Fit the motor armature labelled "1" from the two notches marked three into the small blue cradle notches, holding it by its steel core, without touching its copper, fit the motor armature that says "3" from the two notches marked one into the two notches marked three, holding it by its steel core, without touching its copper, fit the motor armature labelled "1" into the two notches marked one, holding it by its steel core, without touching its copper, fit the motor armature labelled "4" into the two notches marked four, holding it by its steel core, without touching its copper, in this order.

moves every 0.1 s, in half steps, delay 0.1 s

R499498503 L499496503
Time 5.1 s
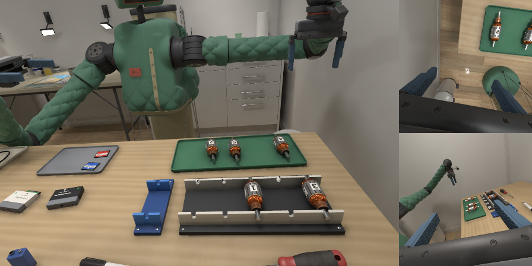C528 R395521397599507492491507401110e292612469 L583542414500600500401500516110e629542519

L495498498
L488500492500500500495
L478504477e497494467
Re505504496 L467508462500498500495e495494450
L457514446e491486437
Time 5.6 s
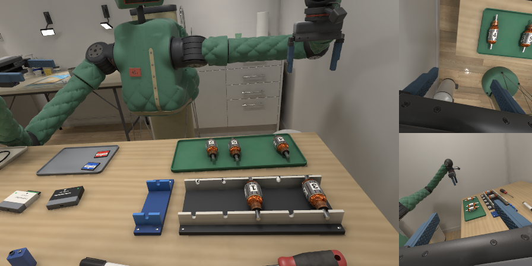C528 R395521397599507491491507401110e292612469 L579544409499600500401499516100e628542512

Re506502498 L448514435500498500494e488472427
R497498503 L439520425500498500500
R497496503 L435518421497496499494
Re504502498 L437522424e480438424
L437520424498498501494e474426424
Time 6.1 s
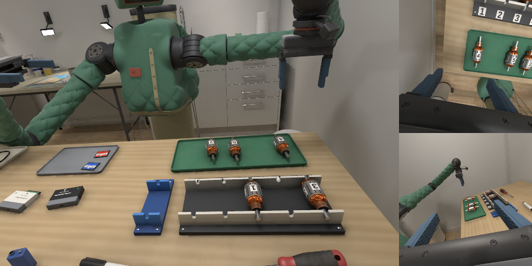C528 R395521397599507492491507401110e293612469 L565550390500600500401500513088e625532495

L433520415498496501500e465412415
L430522412499496498495e458414407
L434522417e456426414
L436522422498498501494e451426416
L439520425498496501500e446434416
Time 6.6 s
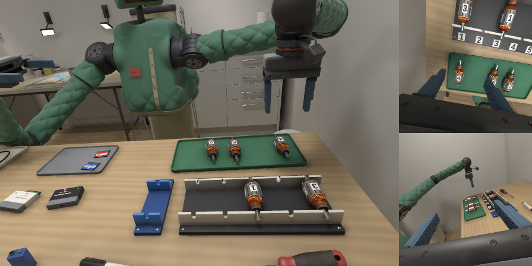C528 R395521397599507492491507401110e293612469 L548556367500600501401500511071e615511474

L439520425498496501495e440446412
L437526424e437452413
L436530422498498501495e428446413
L438536428e427454415
L442544433498498501500e423458417
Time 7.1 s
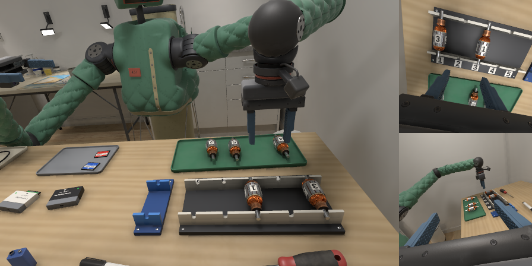C528 R395521397599507491491507401110e292612469 L532564346501600500400501508061e599497453

L454550445e430468429
L468550463498498501500e444486443
L479542480e459492458
L488528492498500501497e469490472
L496514500e478494479
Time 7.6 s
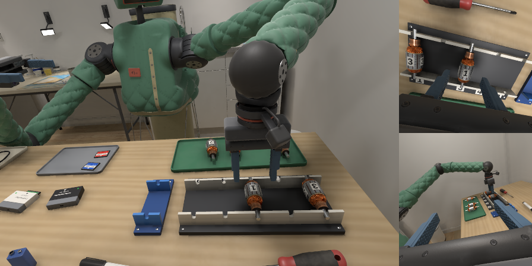C528 R395521397599507492491507401110e292612469 L525577336500600500400500506061e588491443

hold
L499498503500500500500
hold
L498496501
hold
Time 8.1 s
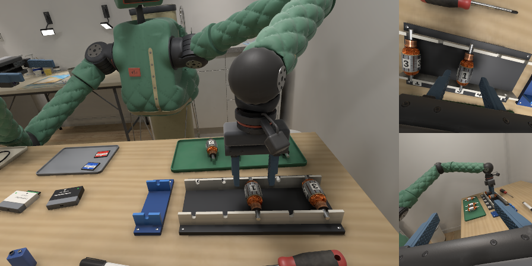C528 R395521397599507492491507401110e292612469 L524578336500600500400500506058e588490442

hold
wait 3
L498492505
hold
hold
hold
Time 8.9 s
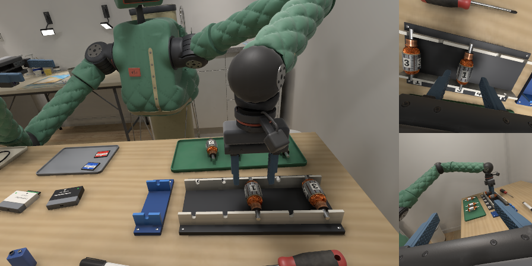C528 R395521397599507492491507401110e292612469 L524577337500600500400500506058e588490443

L499504503
L500514500
L500528500
L500540500
L501540502
L499530503
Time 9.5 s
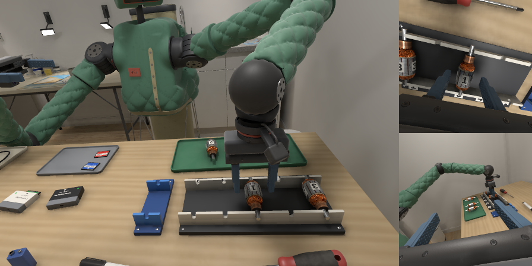C528 R395521397599507492491507401110e292612469 L525585336500600500400500506058e587493441

L497522503
L497516503e482500482
L499506503e481494484
Le486500486
hold
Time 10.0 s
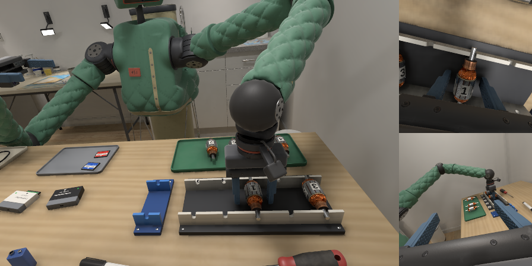C528 R395521397599507492491507401110e292612469 L524590336500600500400500506058e586492440

L501496502500500500460
L499496503500500500460
L499496503500500500460
L499496503500500500460
L499496503500500500466
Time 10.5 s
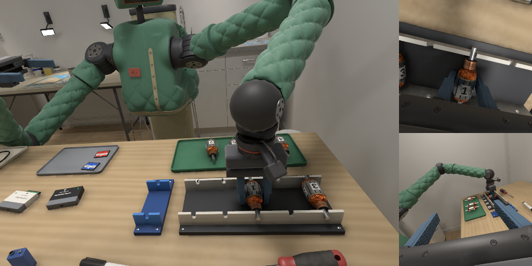C528 R395521397599507492491507401110e292612469 L525590336500600500400500506034e586492440

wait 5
L498486501
L498474501
L494454502
L489440505
L465438505
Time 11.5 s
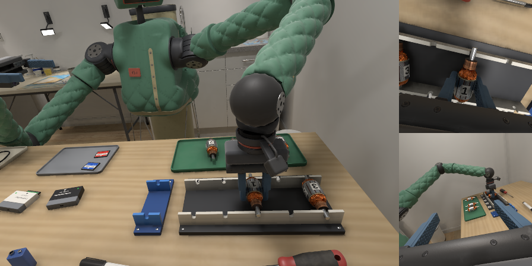C528 R395521397599507492491507401110e292612469 L524584336500600500400500506034e586490441

L440446507
L417466508499500498500
L406486508
L398494509
L398494509e437494450
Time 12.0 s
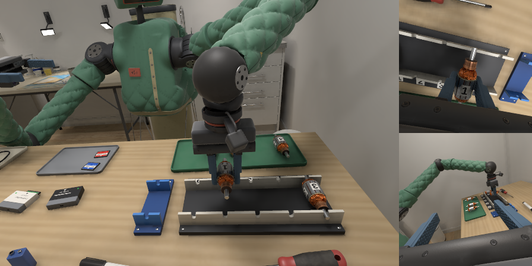C528 R395521397599507492491507401110e292612469 L505576337501600500400501506034e575482435

L401494510
L401496510
L399500511
L407508510
L429524507
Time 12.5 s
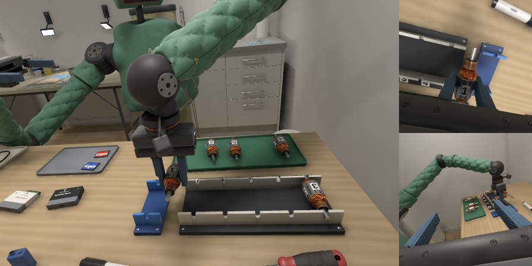C528 R395521397599507492491507401110e292612469 L478577339501600500400501506034e559478425

L457536505
L482532503
L494520502
R502496504 L500508504
hold
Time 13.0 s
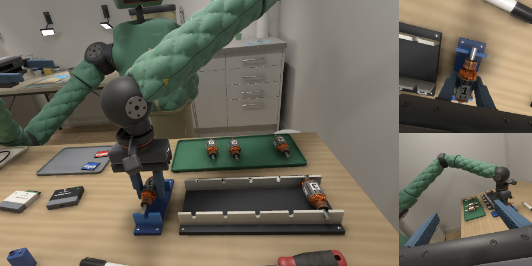C528 R395521397599507492491507401110e292612469 L470585339500600500400500506034e554481421

L501494502
hold
hold
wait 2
L503496501
hold
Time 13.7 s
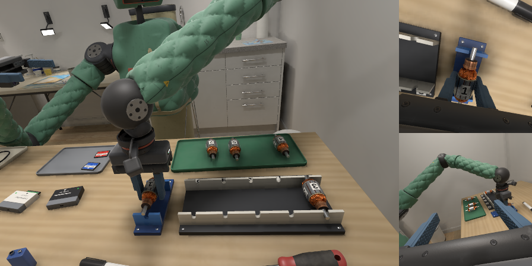C528 R395521397599507492491507401110e292612469 L470586339500600500400500506034e555481421

hold
L499494503
hold
L499496503
L500502504
L500508504
L499512503
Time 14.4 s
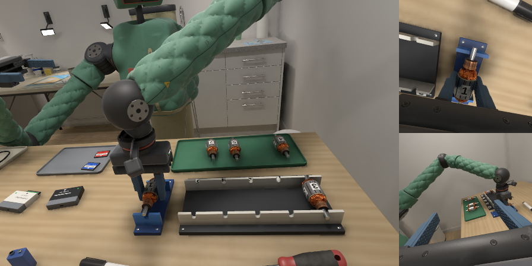C528 R395521397599507492491507401110e292612469 L470587340500600500400500506034e555481421

L499512503
L499508503
L501502502
L501498502
hold
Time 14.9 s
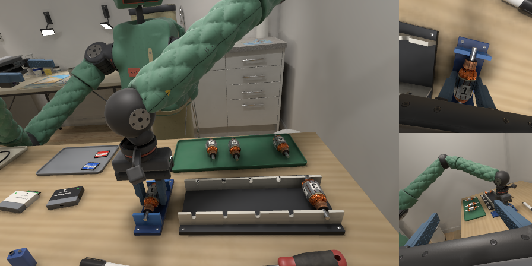C528 R395521397599507492491507401110e292612469 L470590340500600500400500506034e554482420

L499496503
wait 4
L499496503
hold
hold
L499498503501500502518
hold
hold
hold
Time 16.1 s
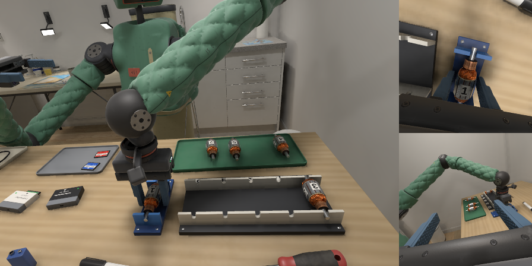C528 R395521397599507492491507401110e292612469 L469590340500600500400500507052e554483420

hold
hold
L501490502
L501482502
L501464502
L501442502
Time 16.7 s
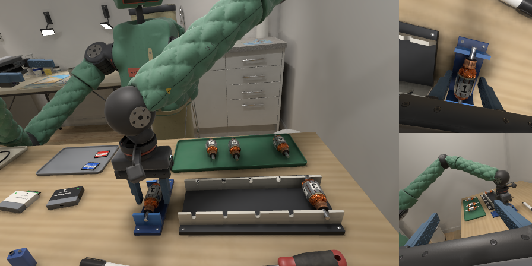C528 R395521397599507492491507401110e292612469 L470587340500600501400500507052e555481421

L515432500
L540436499e523498514
L568456496
L591476495
L604492495500500500503
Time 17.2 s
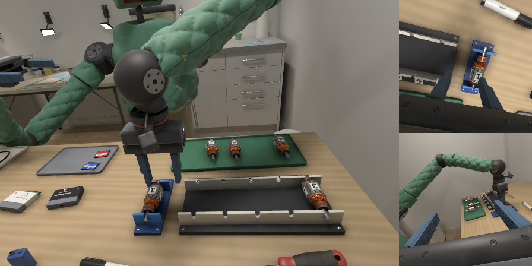C528 R395521397599507491491507401110e292612469 L483574339499600500400499507052e565479429

L608498495
L606500496
L605498494
L604498495e543530521
L607500493e543534521
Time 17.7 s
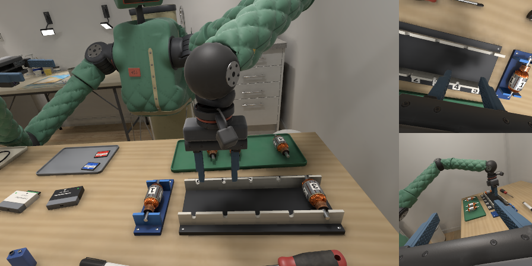C528 R395521397599507492491507401110e292612469 L512574337499600500400499507055e581485439

R497498503 L605500494
L606500496
L605498494499498498503
L605498494
L597502495
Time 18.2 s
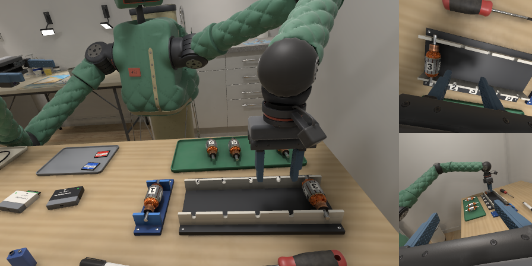C528 R395521397599507492491507401110e292612469 L542575335499600500400499506058e593491448

L581508497
L558512498
L532512500
L512510502
hold
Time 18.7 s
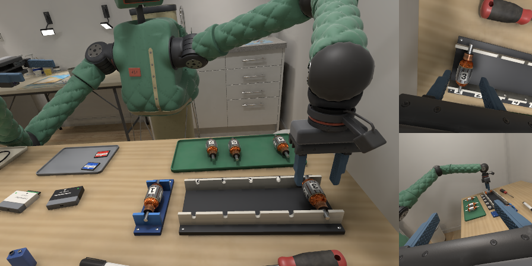C528 R395521397599507492491507401110e292612469 L555579334499600500400499506058e597495451

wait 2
L499496503
hold
L501502502
L500510500500502500500
L498522501e492520480
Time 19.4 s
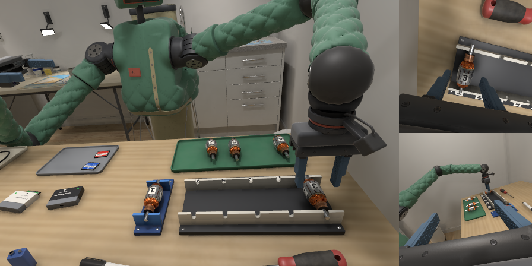C528 R395521397599507492491507401110e292612469 L556581334500600500400500506058e597495451

L498530501e492520480
L499532503
R499496503 L499524503
L499516503
L499510503
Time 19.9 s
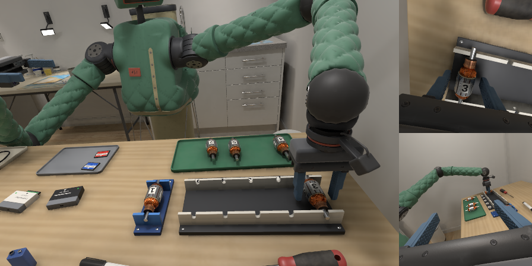C528 R395521397599507492491507401110e292612469 L556589334500600500400500507058e597499449

L499504503
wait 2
L499496503500500500460
L499496503500500500460
L499494503500500500460
hold
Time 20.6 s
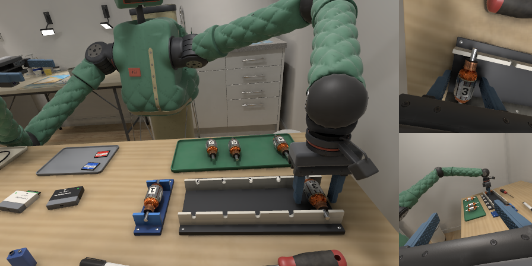C528 R395521397599507492491507401110e292612469 L556590334500600500400500507048e597499449

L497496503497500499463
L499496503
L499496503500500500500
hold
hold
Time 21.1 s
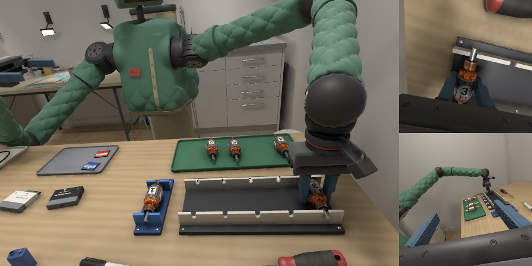C528 R395521397599507492491507401110e292612469 L556590334500600500400500507034e597499449

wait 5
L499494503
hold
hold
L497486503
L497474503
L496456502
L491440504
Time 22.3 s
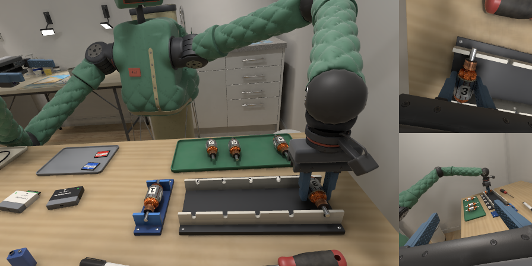C528 R395521397599507492491507401110e292612469 L555586334500600500400500507034e597498450

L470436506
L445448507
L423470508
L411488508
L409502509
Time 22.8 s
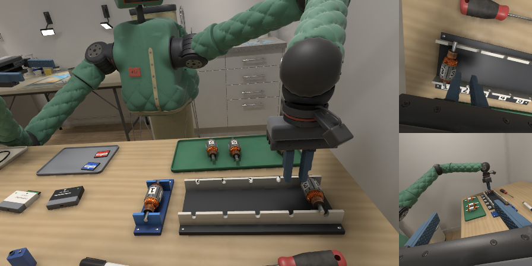C528 R395521397599507492491507401110e292612469 L540576335500600500400500507000e592491447

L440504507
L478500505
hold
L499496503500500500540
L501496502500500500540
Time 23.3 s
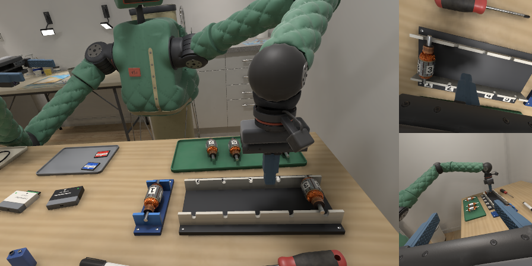C528 R395521398599507491491507401110e292612469 L532577336500600500400500507002e589489445

L509496501497502499540
L524496501496502500535
L539496501494504500500
L554496500494506500500
L566494497492506501500
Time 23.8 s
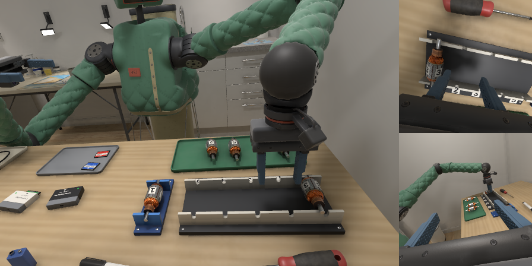C528 R395521397599507492491507401110e292612469 L540577335500600496400500510058e594491449

L564494498490504502500
L556494499492504501500
L540494499494504500500
L526496500496504500500
L512496502
